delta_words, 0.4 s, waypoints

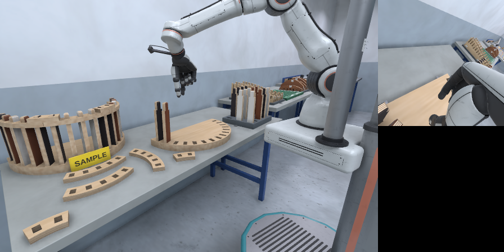R -45 151 1010, 0 100 0, 29 0 96, 24, tips 21 35 177, 22 98 178, 9 61 105, -14 57 94, -30 55 84. Base. Camera 402, -1 31 95, 100 2 0

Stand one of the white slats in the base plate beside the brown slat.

R right 128 down 3 away 72 tipaway 1 ccw 17 open 1t500500500i499500500m500500500r500500500l500500500 B500500500
